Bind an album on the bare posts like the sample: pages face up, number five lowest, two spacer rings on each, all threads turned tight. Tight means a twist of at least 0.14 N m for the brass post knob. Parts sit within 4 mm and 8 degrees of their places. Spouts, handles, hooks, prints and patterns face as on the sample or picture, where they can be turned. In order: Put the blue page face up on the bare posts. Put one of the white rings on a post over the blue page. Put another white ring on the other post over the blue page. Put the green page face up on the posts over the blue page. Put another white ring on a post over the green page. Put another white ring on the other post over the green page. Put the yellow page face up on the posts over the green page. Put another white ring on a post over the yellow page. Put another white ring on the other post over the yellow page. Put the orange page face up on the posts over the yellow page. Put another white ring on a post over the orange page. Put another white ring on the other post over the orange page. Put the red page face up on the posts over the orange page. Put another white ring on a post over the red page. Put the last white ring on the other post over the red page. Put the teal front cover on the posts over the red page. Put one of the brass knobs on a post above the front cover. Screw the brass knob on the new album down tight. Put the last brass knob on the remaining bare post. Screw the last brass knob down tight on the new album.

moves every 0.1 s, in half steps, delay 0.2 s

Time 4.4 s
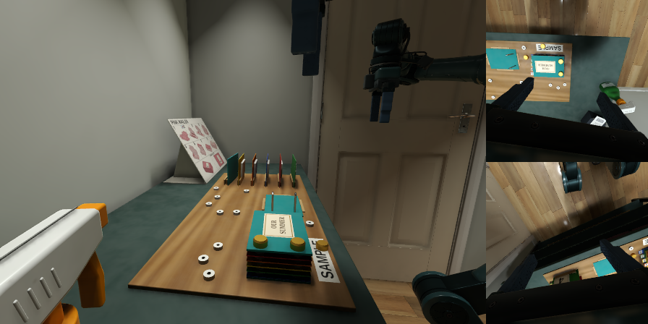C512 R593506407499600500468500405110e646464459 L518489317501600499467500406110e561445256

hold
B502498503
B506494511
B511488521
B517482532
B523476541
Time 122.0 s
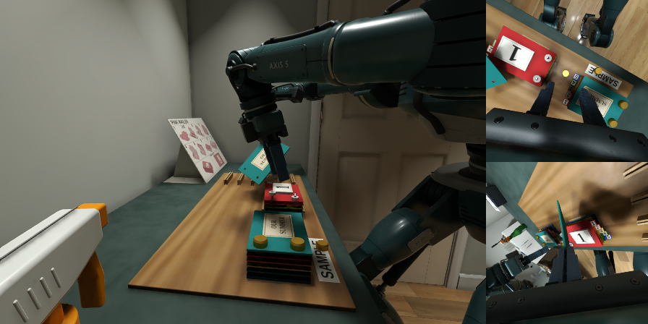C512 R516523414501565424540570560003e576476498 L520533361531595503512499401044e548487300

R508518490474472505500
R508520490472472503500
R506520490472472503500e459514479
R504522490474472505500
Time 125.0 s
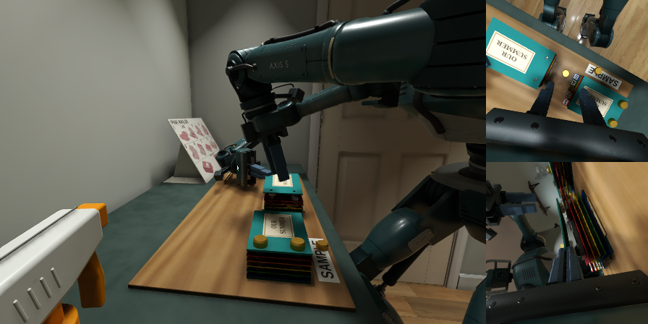C512 R519543402561507421500600509003e544500469 L520533361531595503512499401044e548487300

R500504500510500498500
hold
R500506500508500500500
hold
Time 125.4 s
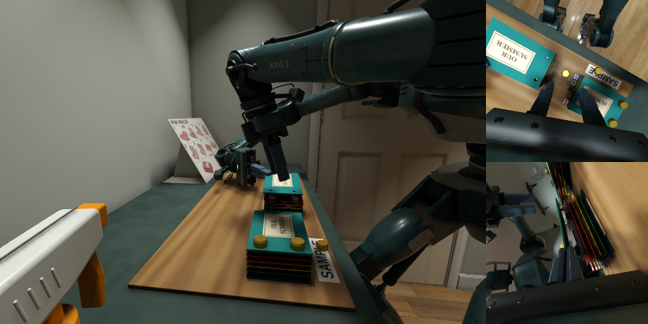C512 R518543402561509421501599512003e544499469 L520533361531595503512499401044e548487300

hold
R500504500502500500500
R500500502500500500500e498494500
R502494508496500502500e500492506
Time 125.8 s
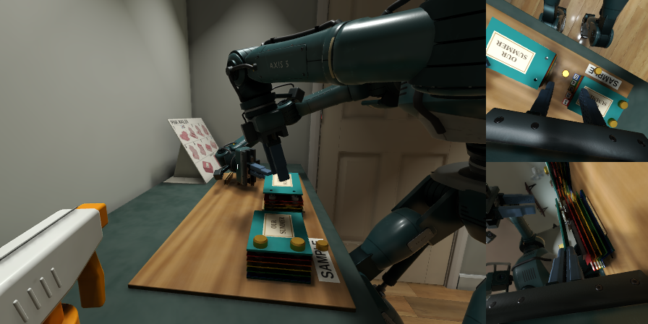C512 R518543402561509422501599512003e544499469 L520533361531595503512499401044e548487300

R504490516494502502500 Le498492500
R505492522
R505494526498504500500
R505498522
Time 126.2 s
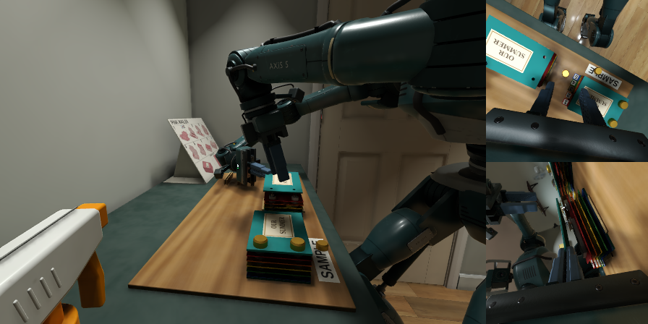C512 R519541404561507421500600509003e545498471 L520533361531595503512499401044e548486299

R504498516
hold
hold
hold
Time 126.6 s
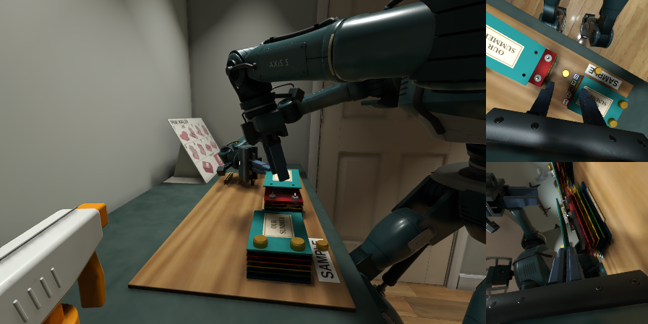C512 R520541408559507420500600509003e547497474 L520533361531595503512499401044e548486299

R498500496
R498500492
R497502482498498498500
R497504474
R497506472500496500500
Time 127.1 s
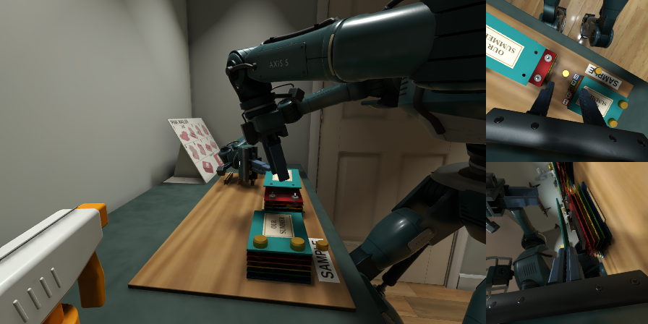C512 R520541407560507420500600509003e546498472 L520533361531595503512499401044e548486299

R499506478
R498508488
R498510496
R500508500504500498500
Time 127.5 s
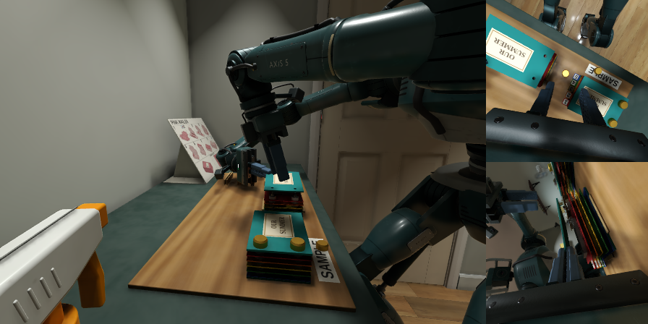C512 R519542402561506421500600509003e544499469 L520533361531595503512499401044e548486299

R502504500506500498500
R500502500510500498500
R500500500508500500500
R500498500504500500500
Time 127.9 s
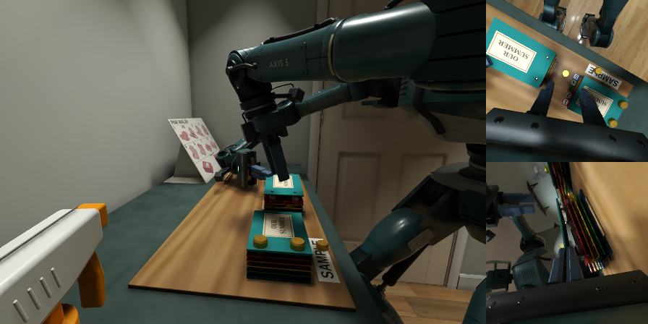C512 R519544402561508421501599512003e544499469 L520533361531595503512499401044e548486299

R500500500
hold
hold
R500500500500500500511 L506504492500500504493
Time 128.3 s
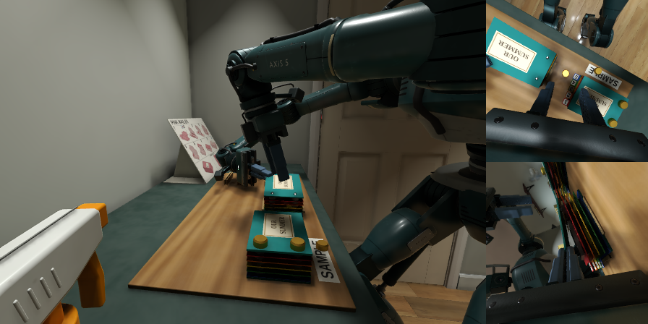C512 R519544401561511422501599515003e544499469 L520533361531595503512499401044e548486299

L515508480500500506500
L529516463498500512500
L541522449498500516500
L550528439497500520500
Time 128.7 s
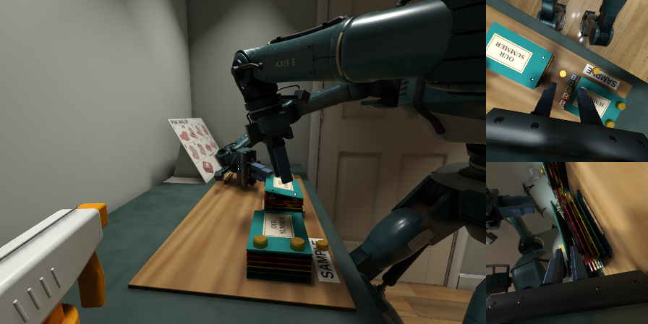C512 R519544402561511422501599515014e544499469 L523535357527596502512499401037e549487293

L552532435497500520500
R502500506 L548540443497500522500
R502500514 L537550455497500522500
R501500524 L521556473497500518500
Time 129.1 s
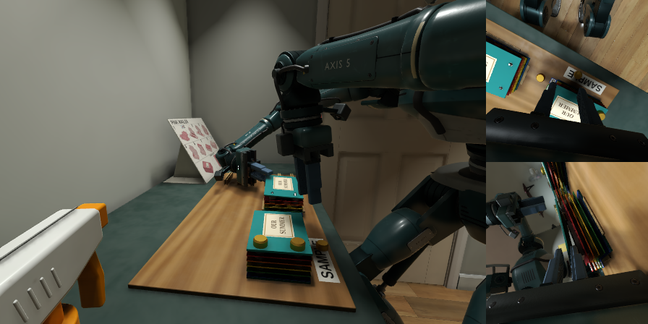C512 R519544402561511422501599515014e544498470 L534542344511599501512499401037e557491275

R501500532 L506554488498500514500
R503500538 L500534498
R503496538502498502500
R503488534506494508500
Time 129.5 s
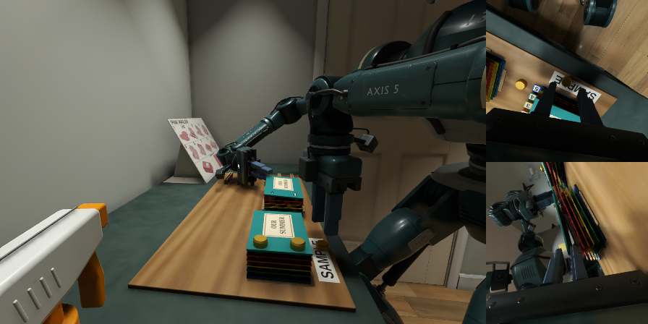C512 R519544408561511422501599515014e546498472 L536552341501600499512499401037e561495270

R503478530508492516500
R503468526511488522500
R503460522513486526529
R501458520515484530500e507448522
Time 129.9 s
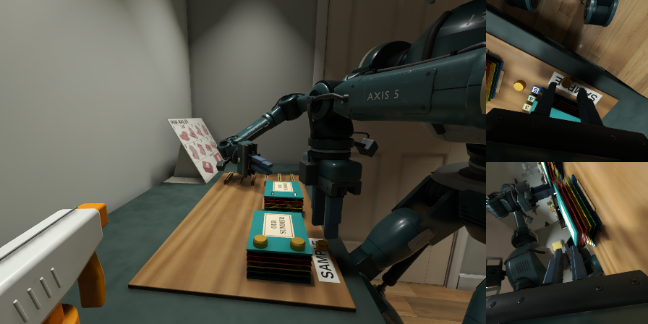C512 R520539415564522426490597520014e548492477 L536552341501600499512499401037e561495270

R501458520515484530500
R501458520515484530500
R501458520513484528500
R501460520513484528500
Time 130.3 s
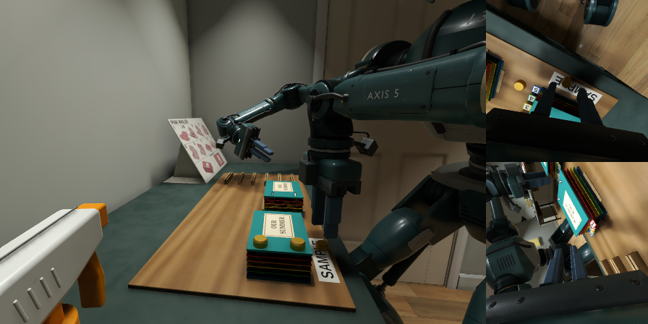C512 R521530419564544437466590528022e551482482 L536552341501600499512499401037e561495270

R501462520513486526500
R500472514509490518500
R500482508506492510500
R500492504502496504500
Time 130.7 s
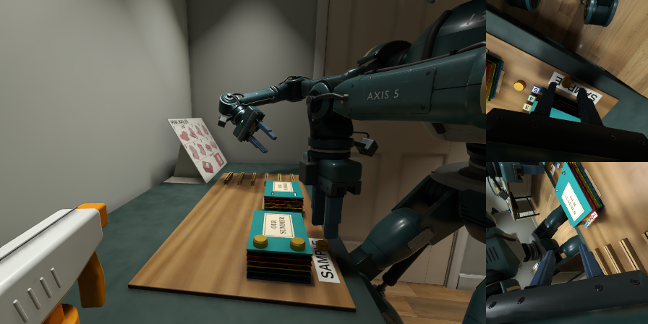C512 R521523423560561448448579532043e554476485 L536552341501600499512499401037e561495270

hold
R500500500500500500500
hold
hold
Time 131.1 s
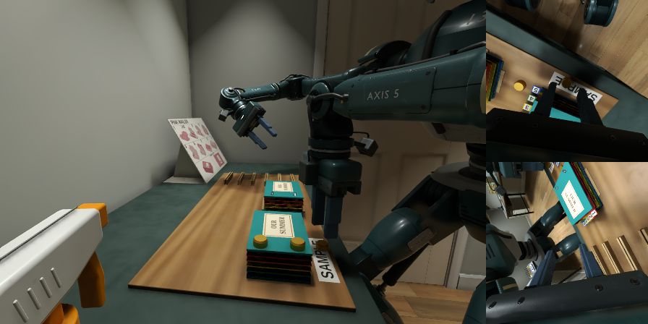C512 R521522423560562450446578532043e554476485 L536552341501600499512499401037e561495270

hold
L498508500
L498518500
L500530500
L500536500
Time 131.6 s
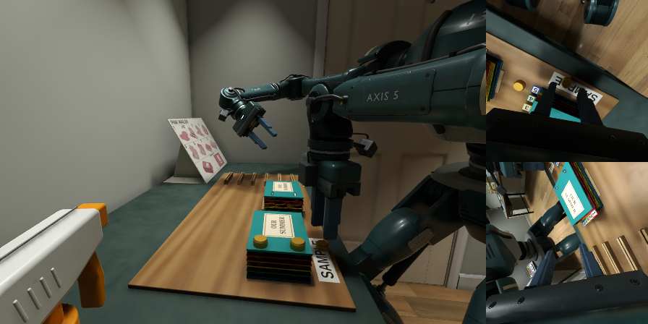C512 R521522423560562450446578532043e554476485 L536554341501600499512499401037e562496271

L500532500
L500520502e500502500
hold
L500502500
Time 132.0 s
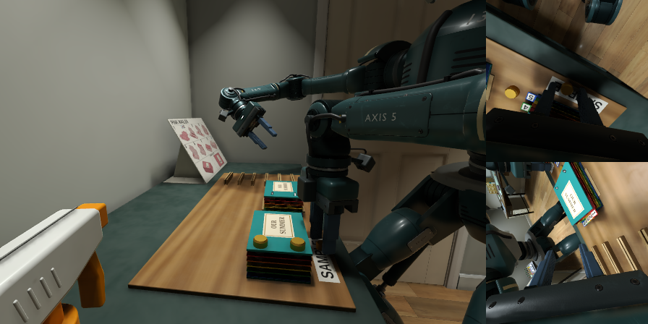C512 R521522423560562450446578532043e554476485 L536560341501600499512499401037e562498271

hold
L500500500500500502475
hold
hold
